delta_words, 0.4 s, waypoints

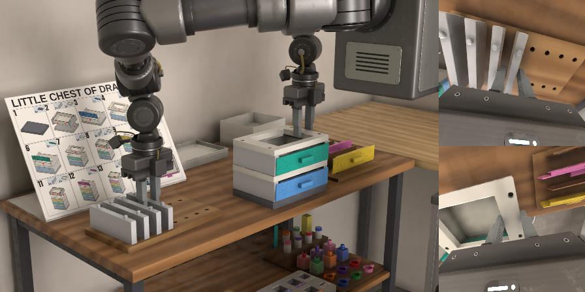R 213 434 1648, 0 100 0, 73 0 68, 34. L -157 528 1370, 0 100 0, 68 0 73, 24. Camera 1361, 0 28 96, 100 0 0

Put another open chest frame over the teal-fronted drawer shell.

R down 1 open 13 L away 1 close 24
